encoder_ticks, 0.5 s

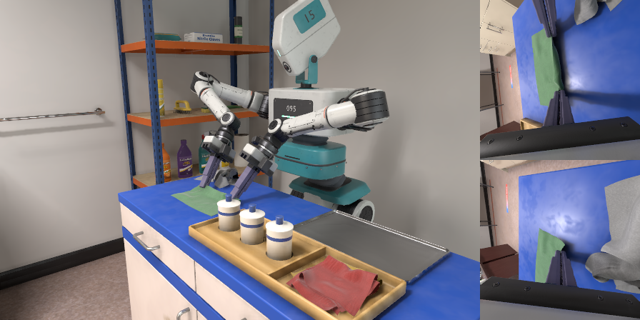R joints 115 31 -123 124 -124 56 13, 497 -79 24, 58 16 -80, -81 -3 -59, 2. L joints 104 39 -112 127 -128 63 9, 491 87 24, 59 -19 -79, -80 -3 -59, 2. Torso joints 220. Base. Camera 1114 934 404, -59 -77 -24, -79 61 -1
3359,2397,649,3458,634,2688,2192,2,3236,2490,772,3490,586,2763,2155,2,220,0,0,2048

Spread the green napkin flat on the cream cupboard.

3353,2401,649,3483,605,2704,2220,0,3228,2491,769,3512,559,2778,2179,0,220,0,0,2048
